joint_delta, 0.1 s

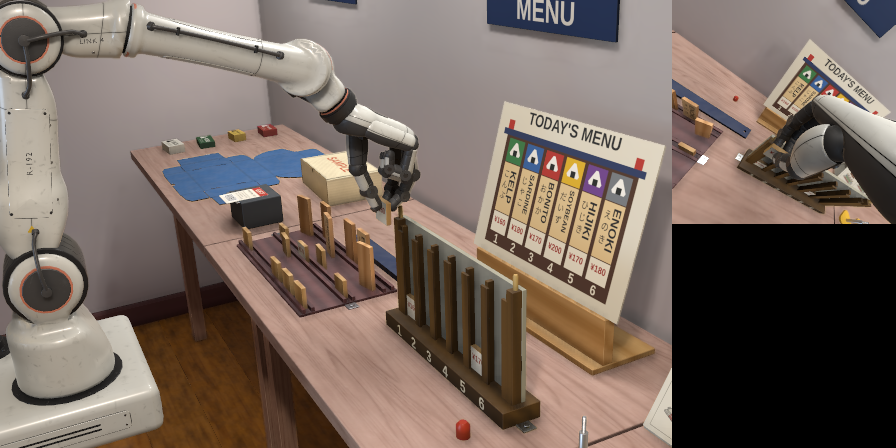R joints 3 0 109 -5 39 -16, 638 5 261, 1 1 -100, 100 1 1, 5, tips 22 53 176, 33 80 178, 9 79 178, -14 60 80, -31 59 72. Torso joints 480. Base. Camera 64 -1206 732, 34 87 -36, 92 -39 -8

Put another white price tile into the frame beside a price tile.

R557529468551509406495t501513496i498493498m500494497r500499500l501500500 B500500500
